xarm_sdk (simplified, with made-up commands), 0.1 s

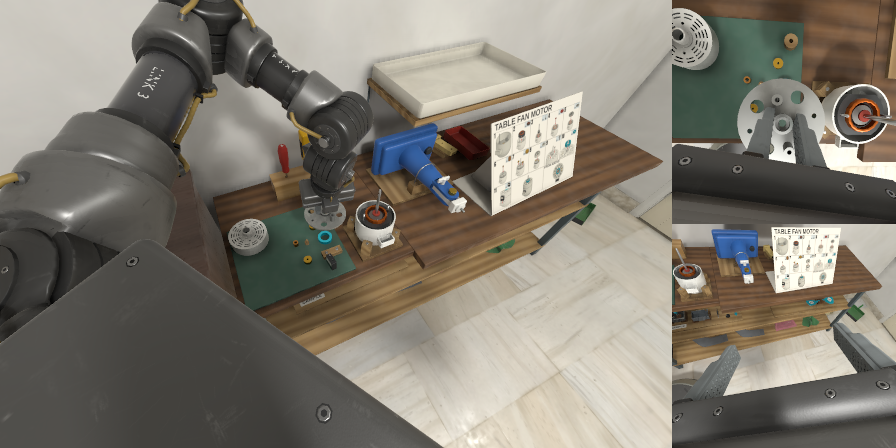R 450 -379 440, 72 42 -56, 66 -66 35, 110. L 479 309 211, 23 25 -94, 73 -69 -1, 23. Base. Head 33 52. Camera 114 41 719, 52 34 -79, 54 -84 0
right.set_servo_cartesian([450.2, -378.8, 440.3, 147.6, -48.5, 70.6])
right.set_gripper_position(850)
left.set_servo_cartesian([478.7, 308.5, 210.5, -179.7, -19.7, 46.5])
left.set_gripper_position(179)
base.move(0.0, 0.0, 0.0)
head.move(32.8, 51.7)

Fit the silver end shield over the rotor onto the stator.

right.set_servo_cartesian([450.0, -378.7, 440.3, 147.6, -48.5, 70.6])
left.set_servo_cartesian([510.7, 287.6, 240.2, -180.0, -19.9, 37.8])
left.set_gripper_position(133)
base.move(0.1, 0.0, 0.0)
